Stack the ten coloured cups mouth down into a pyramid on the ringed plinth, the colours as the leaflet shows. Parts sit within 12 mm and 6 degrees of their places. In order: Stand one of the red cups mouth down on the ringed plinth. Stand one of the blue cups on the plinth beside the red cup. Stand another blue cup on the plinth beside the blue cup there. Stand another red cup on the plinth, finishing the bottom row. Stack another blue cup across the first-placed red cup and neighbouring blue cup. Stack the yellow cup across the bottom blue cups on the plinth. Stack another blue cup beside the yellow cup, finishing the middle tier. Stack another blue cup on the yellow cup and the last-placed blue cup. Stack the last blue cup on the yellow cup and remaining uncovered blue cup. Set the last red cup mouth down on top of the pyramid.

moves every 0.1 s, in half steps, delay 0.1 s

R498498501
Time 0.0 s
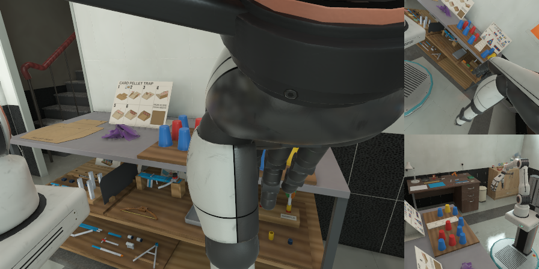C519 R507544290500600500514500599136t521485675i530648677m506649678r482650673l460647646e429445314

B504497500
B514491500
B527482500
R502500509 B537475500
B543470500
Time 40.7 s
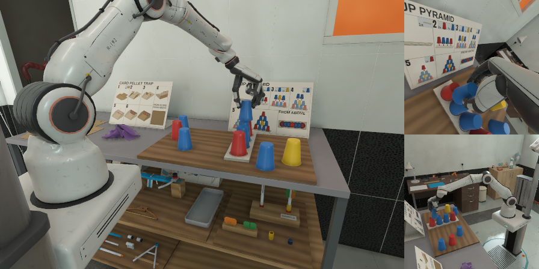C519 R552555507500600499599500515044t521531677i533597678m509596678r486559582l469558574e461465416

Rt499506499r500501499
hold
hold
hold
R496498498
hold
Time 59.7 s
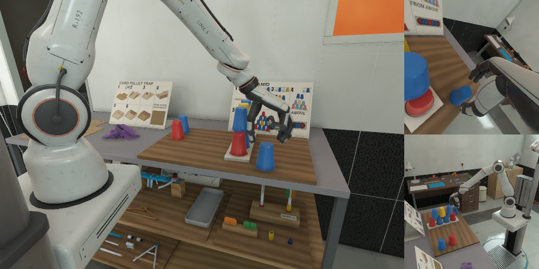C519 R556572435500600499600500508077t522518676i534615678m509616678r486557594l470555584e454445383

R500546500t500510500i500488500m500487500
R499528498t500509500i500488500m500487500
R499514498t500509500i500489500m500493500
Rt500509500i500494500m500494500
R497500500500502500500t500500499i499500499m500498499
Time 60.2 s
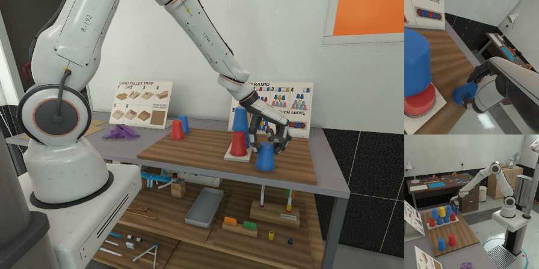C519 R557581436500600500600500508046t522531677i534598679m509599678r486557594l470555584e460448386

Rt500503499i499498499m500497499r500501497l500501497
Rr500500496l501500496
R499496498t500506499i500496500m500496499r500500496l501501496
R499480498r500500496l501501496
R498456501r500500496
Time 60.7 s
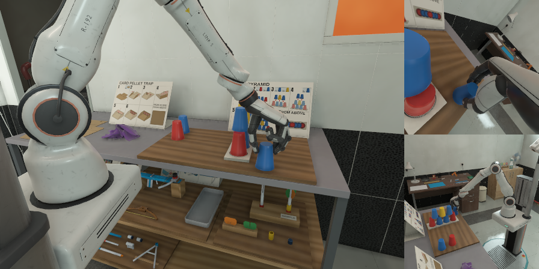C519 R556581436500600499600500507045t521531676i534597678m509597678r486557589l470556580e459448386

R498426504t501506499r500501496l500501497
R496408508500498500500r499501496l500501497
R493396513
R491394520r499501498l500501498
R489394527
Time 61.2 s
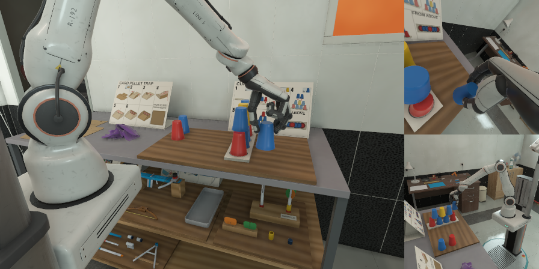C519 R556559438501600500600499507044t522532676i534597678m509597678r486558583l470558575e450443381

R486396534500498503500r500502498
R483400542500496503500
R480406552
R476414563500496500500
R472426574500494500500
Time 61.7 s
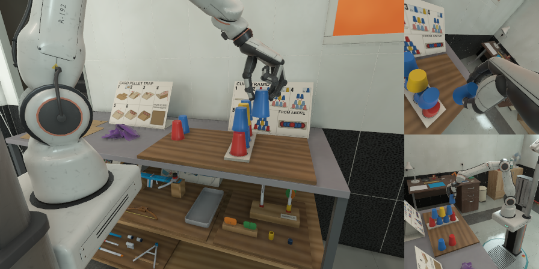C519 R552532449500600500600500509044t522532676i534597678m509597678r486560581l469559574e443440378

R468448585498494501500
R467468593500494503500
R467494593501494502500
R472514580
R478528559502496499500
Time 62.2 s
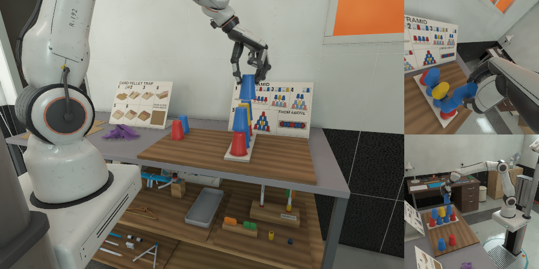C519 R544523473500600499599500514044t522532676i534597678m509597678r486560581l469559574e444442386

R486530534
R493518513
hold
hold
R499498496501500502500
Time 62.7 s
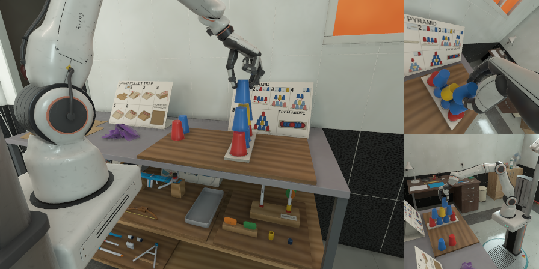C519 R542528480501600499599500516044t522532676i534597678m509597678r486560581l469559574e446444391

hold
hold
R500508500
R502516499
R500518497
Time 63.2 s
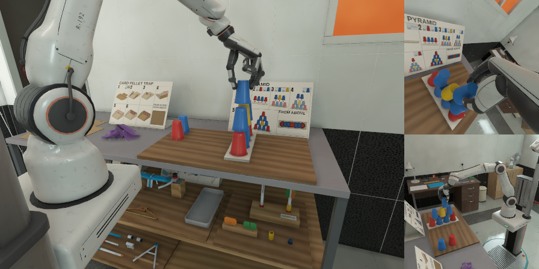C519 R542530480500600500599500516044t522532676i534597678m509597678r486560581l469559574e446444391

R499508498
R499502498
R499500498
hold
hold
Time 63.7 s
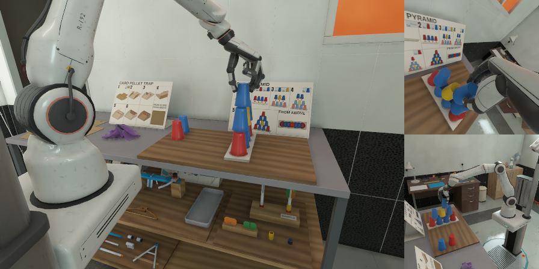C519 R542532480500600500599500516044t522532676i534597678m509597678r486560581l469559574e447445391

hold
Rt500503500i500498500m500498500
R499500498t500501500i500499500m500499500
Rt500499500i500501500m500501500
R497498497t500499500i500502500m500502500
R497494497t500498500i500503500m500503500
R499490498t500497500i500503500m500503500
